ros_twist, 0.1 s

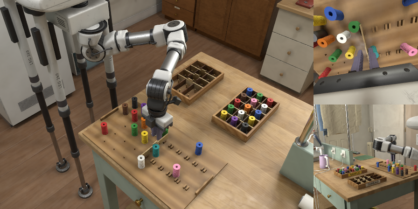R 705 -93 986, 0 -1 -100, 100 0 0, 16. Base. Camera 1236 -663 1874, -50 53 -69, 73 69 1

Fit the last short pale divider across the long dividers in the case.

twist: {linear: {x: -0.006, y: 0.009, z: -0.070}, angular: {x: 0.00, y: 0.00, z: 0.00}}
gripper: {position: 0.016}
cmd_vel: {linear: {x: 0.000, y: 0.000}, angular: {z: 0.00}}
